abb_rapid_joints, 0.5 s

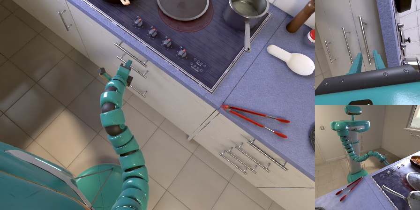R joints -62 7 13 27 -12 -26 -41, 609 267 85, 81 34 -47, 50 0 87, 32. Torso joints 602. Camera 248 -109 1054, 29 15 -94, 61 -79 6
MoveAbsJ [-61.7,6.9,13.1,26.9,-11.7,-26.2,-40.8], vmax, fine, tool0;
g_MoveTo 31.9;
Set_torso [601.7];

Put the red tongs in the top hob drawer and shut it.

MoveAbsJ [-61.7,7.0,13.3,27.0,-11.2,-26.5,-41.0], vmax, fine, tool0;
Set_torso [588.3];
